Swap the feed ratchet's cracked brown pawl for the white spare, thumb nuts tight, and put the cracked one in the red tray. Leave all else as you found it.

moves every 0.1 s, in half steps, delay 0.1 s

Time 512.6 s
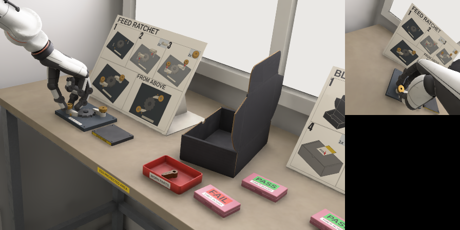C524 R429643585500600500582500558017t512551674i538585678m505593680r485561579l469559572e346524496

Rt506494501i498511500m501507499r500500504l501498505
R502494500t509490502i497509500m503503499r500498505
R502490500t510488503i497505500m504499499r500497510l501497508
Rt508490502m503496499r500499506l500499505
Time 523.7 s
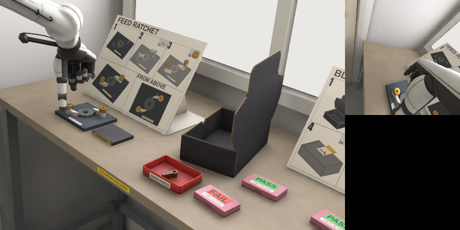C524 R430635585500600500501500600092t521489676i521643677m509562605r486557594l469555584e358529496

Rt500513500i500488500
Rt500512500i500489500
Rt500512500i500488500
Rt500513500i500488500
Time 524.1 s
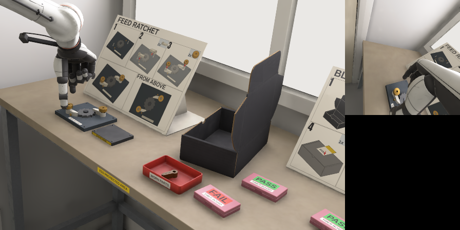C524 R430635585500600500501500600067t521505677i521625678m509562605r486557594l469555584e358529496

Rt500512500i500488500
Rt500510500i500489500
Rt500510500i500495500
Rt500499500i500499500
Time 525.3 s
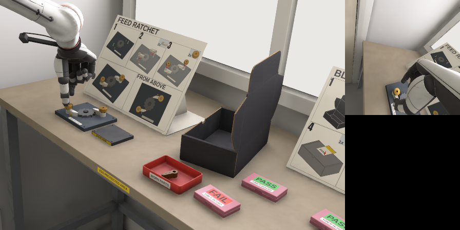C524 R430635585500600500501500600037t521526676i521607678m509561605r486557594l470555585e358529496

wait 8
R500500500
hold
hold
hold
hold
R500500498
hold
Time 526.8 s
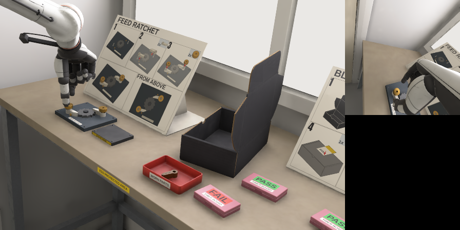C524 R430635585500600500501500600037t521526676i521607678m509561605r486557594l470555585e358529496

hold
hold
R498500498
hold
hold
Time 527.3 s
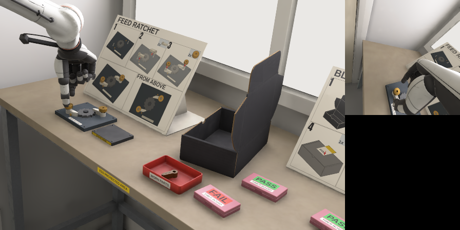C524 R430636585500600500501500600037t521526676i521607678m509561605r486557594l470555585e358529496

hold
R498508500500510500500t500505500i500495500
R498516500500518500500
R498522500500514500500t500505500
R498522498t500504500i500495500
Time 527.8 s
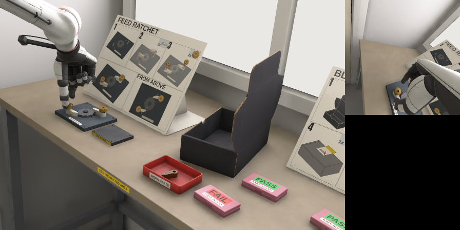C524 R430638585500600500508500600032t521529676i521604678m509561605r486557594l470555585e358529496

R498520498t500504500
R500514498t500504500i500495500
R500506498t500504500i500495500
Rt500504500i500495500
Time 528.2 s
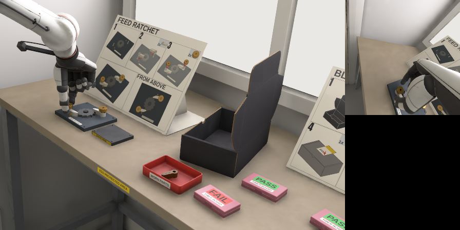C524 R430642586500600500510500599025t521534676i522599678m509561605r486557594l470555585e359530497

Rt500504500i500495500
Rt500504500i500495500
Rt500504500i500495500
Rt500504500i500495500
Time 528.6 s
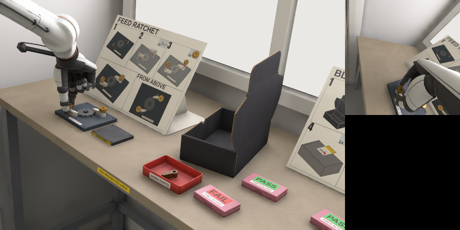C524 R430642585500600500510500599018t521539677i522594678m509561605r486557594l470555585e359530497

Rt500504500i500495500
Rt500504500i500494500
Rt500504500i500494500
Rt500504500i500499499
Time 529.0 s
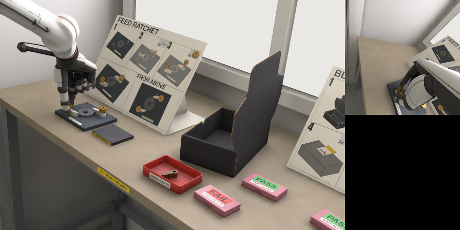C524 R430642585500600500510500599010t522543677i522588679m509561605r486557594l470555585e359530497

R498500494t501515495i502483494m500500498r500500498l501500498
R497500488500502500500t503532488i506467486m500500495r500500496l501500496
R497498486500518500500t505543481i509454478r500500496
R497498486500536500500t505540482i508453477m500500495r500500496l501501496
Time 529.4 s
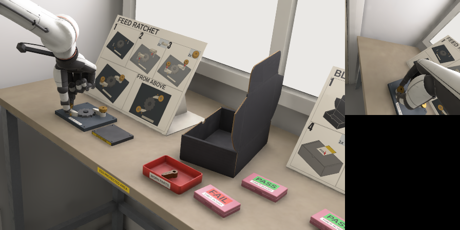C524 R430642585500600500511500599006t521548676i523588678m509562603r486557592l470555583e358529496

R495498488500544500500t505538483m500500496r500500496l501501496
R497498488500546498500t508538483i507453477m500500496r500500496
R499498488498542498500t511537484m500500496r500501496l500501497
R499498488498540498500t513537484i507453477m500500496r500501496l500501497
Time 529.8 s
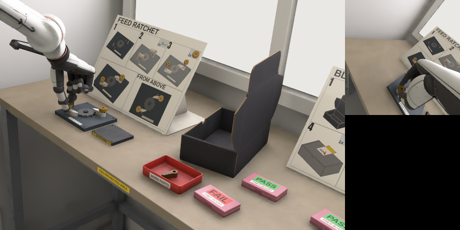C524 R429643585499600501539499592004t515550674i524589679m509562597r486557587l470556578e352526494

R499498490498536498500t515536484m500500496r500501496l500501497
R499498488498532498500m500500496r500501496l500501497
R499498488498530500500
R499498488498528500500t516537484m500501497r499502498l500501498
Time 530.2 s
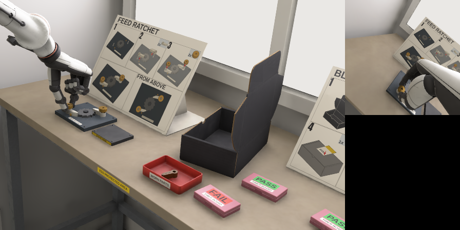C524 R428643585500600501561499579004t514551674i524589679m509562592r486558582l470558574e348524494

R497498488496528500500
R494498492496528500500
R493498490498530500500t515536484m500501499r500502499l500501499
R495496490498522500500
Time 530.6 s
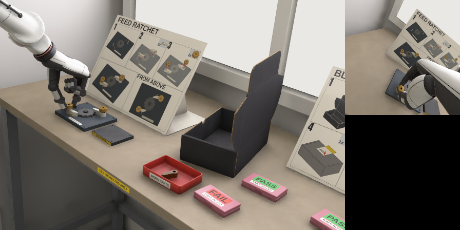C524 R429643584500600501576499565004t517551675i523589679m509563589r486559580l469559573e346524494

R495498490498512500500
hold
Rt516536484
Rt516534486i507454479
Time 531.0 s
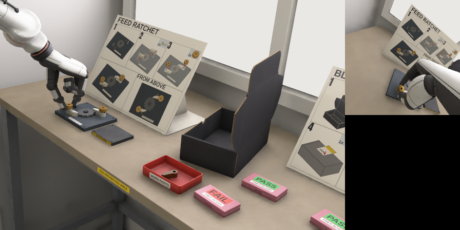C524 R429643585501600501581499558004t517551674i523590679m509564589r486561580l469560572e345524495

R498498492498498502500t508517495i502477493
R502498494498490502500t499500500i501500500
R504500498498486500500t499499500i500501500
R506500502498484500500t499499500i500501500
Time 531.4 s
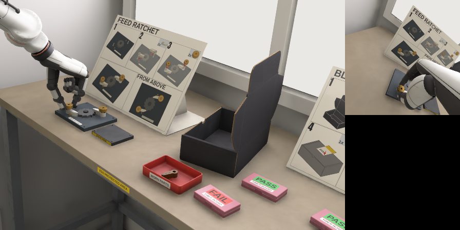C524 R429642585500600501579500562006t517550675i523591679m509564589r486561580l469560572e346524495

R508498503500488500500t500499499i500501499
Rt500498499i500503499
R502482500t502491500i499508499m500499507r500498506l500499502
R500456498t503483501i498512500m500497510r500498505l501497507
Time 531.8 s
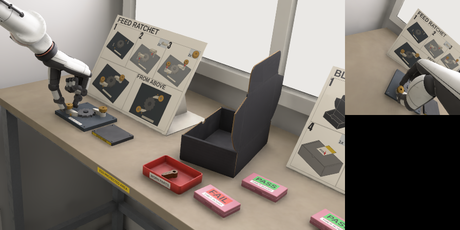C524 R430643585500600500573500568012t517545675i524592678m509564589r486561580l469560572e347524495

R493430490500498500500t504477501i498513500m500499512r500496506l501498505
R485414481500496500500t503487501i499508500m500500509r500498507l501498508
R476414471500494500500t501496501m500501506r500499506
R470426464500492500500r500501505l501499505
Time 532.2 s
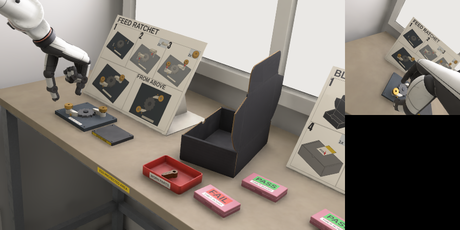C524 R428630583500600500572499569039t521524676i522607678m509562602r486557587l469557579e342521490

R470442466498492502500m500500502r500500503
R474456470498494502500r500500503l501500502
R483472479498496502500l500500501
R491488491
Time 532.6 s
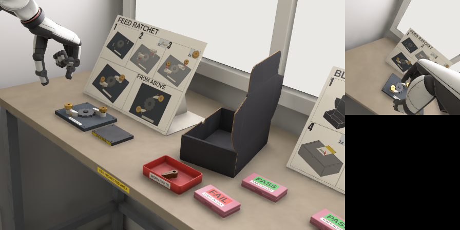C524 R422617577501600500569499573038t521526677i522607678m509562605r486557593l470556584e333518480

hold
hold
hold
hold
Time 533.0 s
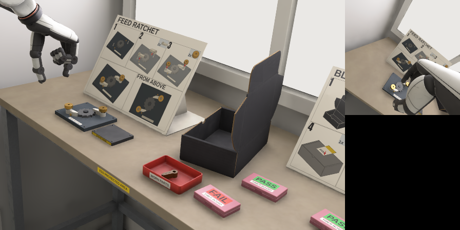C524 R421615576500600500568500573038t521526677i522607678m509562605r486557594l469556584e333517479

hold
hold
hold
hold
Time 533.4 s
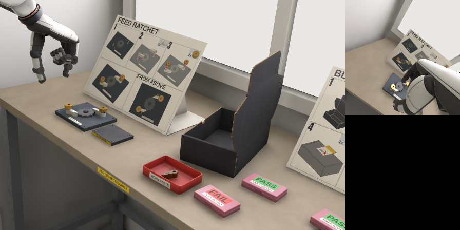C524 R421615576500600500568500573038t521526677i522607678m509562605r486557594l469556584e333517479

hold
hold
hold
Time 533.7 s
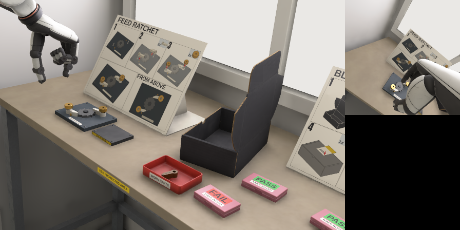C524 R421615576500600500568500573038t521526677i522607678m509562605r486557594l469556584e333517479

hold
hold
hold
R500498498
done
